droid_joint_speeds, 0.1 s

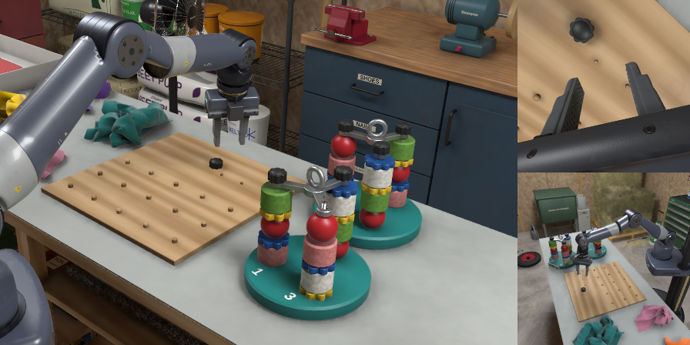R joints -25 64 34 9 75 -54, 653 313 106, 4 18 -98, 97 -23 0, 46. Torso joints 521. Base. Camera 49 -909 719, 43 78 -45, 88 -47 4

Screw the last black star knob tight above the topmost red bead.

[-0.13, 0.32, -0.51, 0.07, 0.27, -0.69, 0.58, 0.001, 0.000, 0.000, 0.00]
